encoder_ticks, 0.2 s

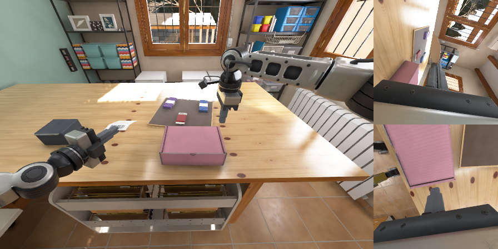R joints 100 27 -95 76 -82 91 -41, 526 -136 161, 0 0 -100, 100 0 0, 0. L joints 45 85 -76 131 135 32 -150, 466 253 158, 93 -34 -11, 12 0 99, 0. Torso joints 483. Base. Head 0 38. Camera 126 0 449, 79 0 -62, 0 -100 0
3181,2353,963,2909,1121,3086,1577,0,2558,3014,1189,3539,3586,2410,345,0,483,0,0,2048,2048,2481

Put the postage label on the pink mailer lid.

3180,2353,963,2909,1121,3085,1576,0,2573,2912,1175,3580,3709,2504,173,0,483,0,0,2048,2048,2481
